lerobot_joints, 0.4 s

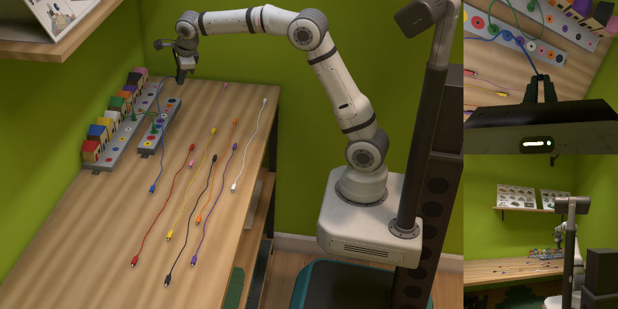R joints 7 25 77 -10 61 -36, 689 -115 167, 26 -19 -95, 50 -81 30, 10. Torso joints 356. Base. Camera 44 1519 1080, 23 -79 -57, -96 -27 -1
{"j1.pos": 7.3, "j2.pos": 25.4, "j3.pos": 77.1, "j4.pos": -10.3, "j5.pos": 61.1, "j6.pos": -36.4, "grip.pos": 9, "t1.pos": 355.9, "forward.pos": 0.0, "left.pos": 0.0, "turn_left.pos": 0.0}

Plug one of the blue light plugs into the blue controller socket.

{"j1.pos": 4.5, "j2.pos": 20.6, "j3.pos": 91.8, "j4.pos": 5.7, "j5.pos": 36.4, "j6.pos": -17.0, "grip.pos": 0, "t1.pos": 355.9, "forward.pos": 0.0, "left.pos": 0.0, "turn_left.pos": 0.0}
